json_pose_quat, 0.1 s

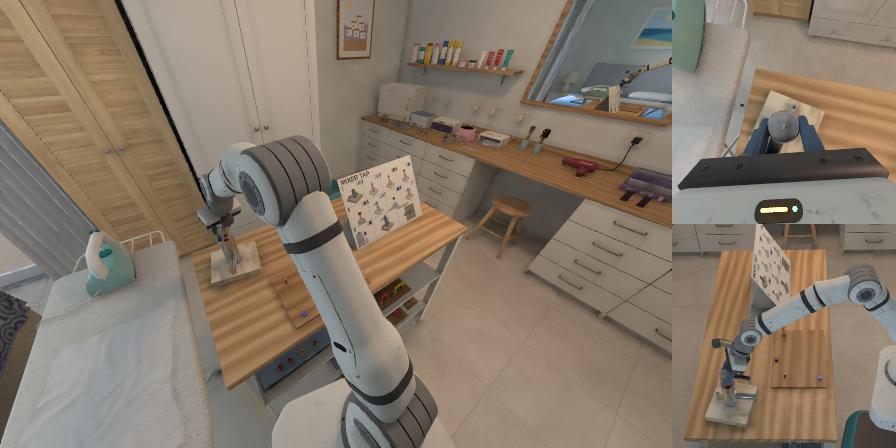R 679 281 196, 42 25 -87, 51 -86 -1, 41. Base. Camera 5 121 683, 72 -27 -64, -35 -94 0
{"arm": {"position": [0.679, 0.281, 0.196], "rotation": [0.069, -0.934, -0.253, -0.244], "gripper": 0.041}, "base": [0.000, 0.000, 0.000]}

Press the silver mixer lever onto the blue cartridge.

{"arm": {"position": [0.678, 0.281, 0.187], "rotation": [0.069, -0.934, -0.252, -0.245], "gripper": 0.031}}
